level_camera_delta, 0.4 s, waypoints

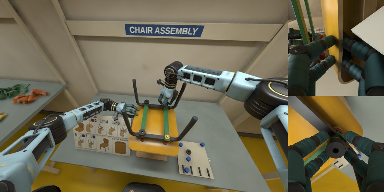R 135 441 394, 0 100 0, 78 0 62, 23, tips 18 -19 131, 19 20 132, -19 21 132, -19 -18 131. L -48 522 379, 97 17 -19, -15 98 12, 1, tips 18 10 130, 19 -7 130, -19 -7 131, -19 11 130. Base. Camera 1501, 0 70 72, 100 0 0

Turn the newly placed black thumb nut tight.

R500499499500452500494t500502500i500497499m500495499r500501500 L500500500500500501499t500474484i499530481m500534476r501459462 B500500500
